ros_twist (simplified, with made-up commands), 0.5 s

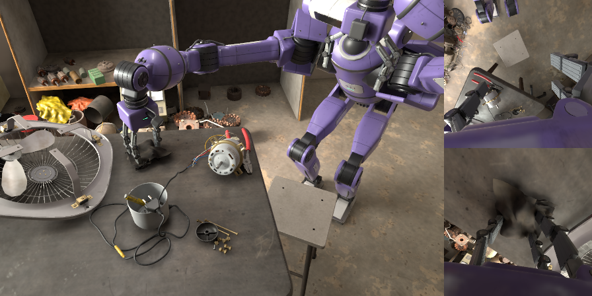R 803 -359 741, 1 0 -100, 97 -24 1, 67. L 479 93 1006, 0 0 -100, 0 100 0, 128. Camera 1259 302 1433, -58 -46 -67, -62 78 0

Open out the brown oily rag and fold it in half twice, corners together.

right_twist: {linear: {x: 0.000, y: 0.007, z: -0.003}, angular: {x: 0.01, y: 0.00, z: -0.16}}
right_gripper: {position: 0.083}
left_twist: {linear: {x: 0.000, y: 0.000, z: 0.000}, angular: {x: 0.00, y: 0.00, z: 0.00}}
left_gripper: {position: 0.128}
